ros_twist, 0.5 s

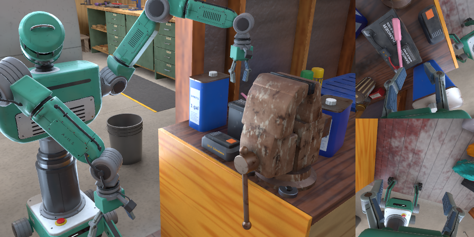R 543 -54 655, 0 0 -100, 0 -100 0, 116. L 458 614 965, -1 -1 -100, -37 -93 1, 43. Base. Camera 1254 -432 1339, -68 62 -39, 67 74 0

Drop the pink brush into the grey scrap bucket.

right_twist: {linear: {x: 0.000, y: 0.001, z: 0.000}, angular: {x: 0.00, y: 0.00, z: 0.00}}
right_gripper: {position: 0.116}
left_twist: {linear: {x: 0.003, y: 0.101, z: -0.008}, angular: {x: 0.00, y: -0.01, z: -0.32}}
left_gripper: {position: 0.040}
cmd_vel: {linear: {x: 0.000, y: 0.000}, angular: {z: 0.000}}
